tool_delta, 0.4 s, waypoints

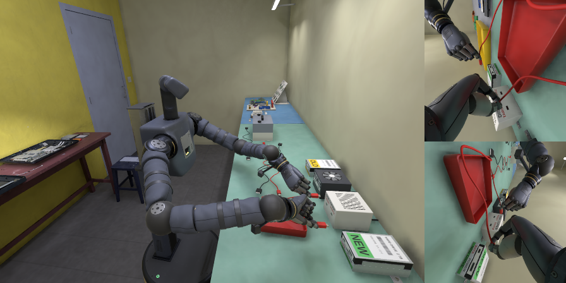R 298 521 543, 77 62 -14, 18 0 98, 0, tips 15 37 125, 16 54 126, 6 44 67, -10 41 60, -21 40 54. L 356 541 719, 77 62 -14, 18 0 98, 0, tips 15 -37 126, 16 -53 126, 6 -44 65, -10 -42 58, -21 -41 53. Base. Camera 627, -2 37 93, 100 6 0

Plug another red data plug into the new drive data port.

R500500500500500500501t500506498i501494498m500500499r500500499l500500500 L507499515497504497500t500491498i501507498m500501502r500500501l500500501 B500500500
